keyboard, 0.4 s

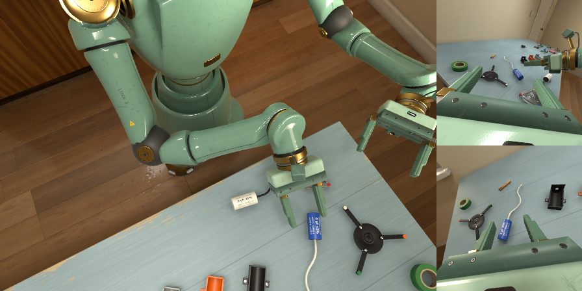R 202 637 102, 32 54 -78, -94 8 -33, 60. L 384 596 221, -48 17 -86, -87 1 49, 110. Camera 725, 1 92 39, 100 -1 0

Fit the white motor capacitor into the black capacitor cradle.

R> a23 r3 w3 k9 q13 l4
